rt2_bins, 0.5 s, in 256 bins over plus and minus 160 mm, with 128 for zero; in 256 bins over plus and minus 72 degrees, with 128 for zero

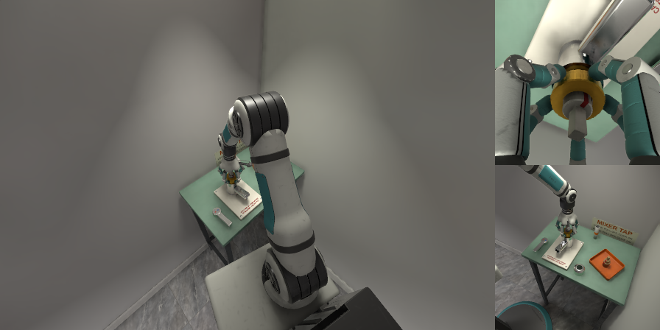R 586 -38 146, 0 0 -100, 5 100 0, 53, tips 0 -34 146, 32 -11 146, 21 28 146, -20 29 146, -33 -11 146. Base. Head -26 47. Camera 14 152 887, 61 -30 -74, -44 -90 0

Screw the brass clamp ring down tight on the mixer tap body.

0 128 128 128 128 127 27 193 128 128 128 128 128 128 128 128 128 128 128 128 128 128 128 128 128 128 128 128
